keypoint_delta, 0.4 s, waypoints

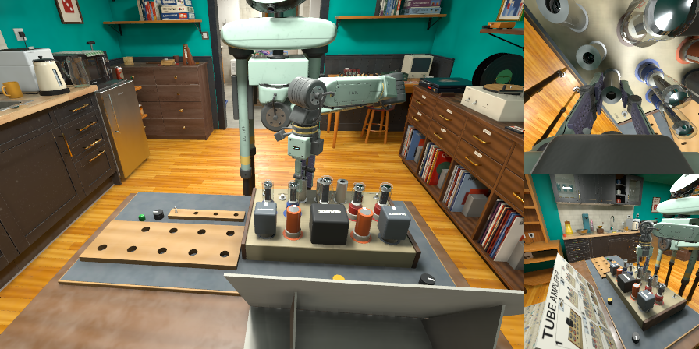R 103 392 663, 0 100 0, -56 0 -83, 27. Base. Camera 514, -1 48 88, 100 2 0

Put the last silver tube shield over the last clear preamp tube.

R500503500485501477515501521 B500500500
